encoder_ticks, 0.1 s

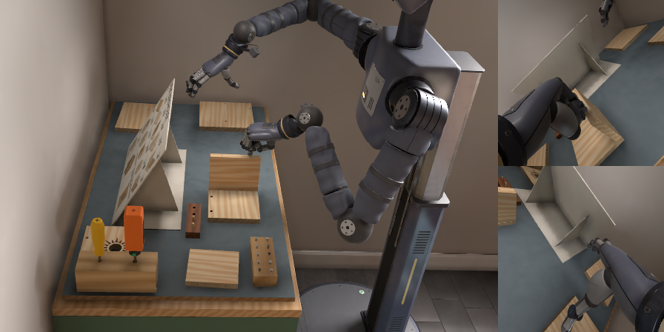R joints 92 71 -98 109 78 -48 18, 540 -301 207, 0 0 -100, 91 42 0, 96, tips 15 -36 106, 21 129 107, 4 130 108, -12 131 105, -30 124 85. L joints 20 13 -47 131 -4 -88 33, 443 -3 171, 28 -10 -96, -90 33 -29, 0, tips 22 -44 80, 17 -48 125, 6 -44 75, -10 -40 66, -22 -38 59. Torso joints 801. Base. Camera 641 1447 1093, -11 -83 -55, -99 8 8
3094,2857,931,3288,2933,1501,2249,96,15,-36,106,21,129,107,4,130,108,-12,131,105,-30,124,85,2275,2196,1508,3542,2001,1046,2424,0,22,-44,80,17,-48,125,6,-44,75,-10,-40,66,-22,-38,59,801,0,0,2048

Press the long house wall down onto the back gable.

3094,2858,931,3289,2933,1501,2248,96,16,-37,105,21,129,108,4,130,108,-12,130,105,-31,125,84,2271,2198,1506,3539,1998,1053,2425,0,21,-44,80,17,-48,125,6,-44,75,-10,-40,66,-22,-39,60,801,0,0,2048
